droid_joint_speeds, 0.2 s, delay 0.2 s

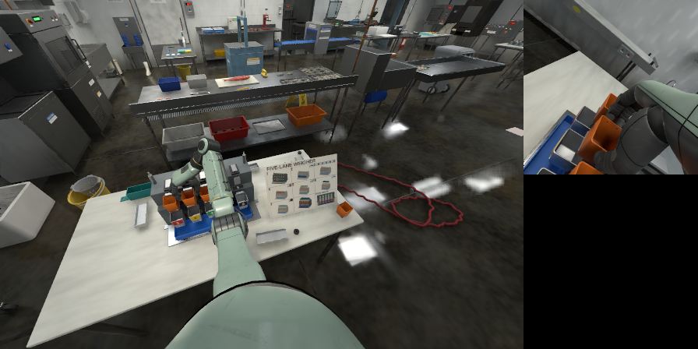R joints -22 46 66 45 -106 -75, 609 370 235, -4 9 -100, -38 92 10, 50, tips 20 21 149, 31 90 150, 8 90 150, -13 51 67. Torso joints 659. Base. Head 3 45. Camera 111 4 881, 71 3 -71, 5 -100 0

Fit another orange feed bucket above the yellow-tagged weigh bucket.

[0.00, 0.00, 0.00, 0.00, 0.00, 0.00, 0.55, 0.000, -0.016, 0.000, 0.000, 0.011, 0.000, 0.000, 0.010, 0.000, 0.000, 0.000, 0.000, 0.000, 0.000, 0.000, 0.00, 0.00, 0.00]
